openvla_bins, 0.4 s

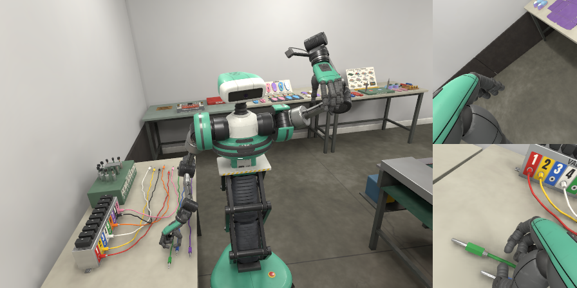R -210 493 1211, 10 99 6, -100 10 -1, 7, tips 18 31 107, 18 63 108, 6 43 74, -10 40 66, -22 39 59. L 365 -143 902, 9 91 41, -7 -40 91, 96, tips 15 12 123, 21 -106 124, 4 -106 125, -13 -107 122, -28 -104 102. Base. Camera 1766, -9 -91 -40

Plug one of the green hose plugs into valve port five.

125 155 116 128 128 128 19 128 128 128 128 128 128 128 128 128 128 128 128 128 128 128 128 128 128 128 128 128 255 128 128 128 128 128 128 128 128 128 128 128 128 128 128 128 128 128 128
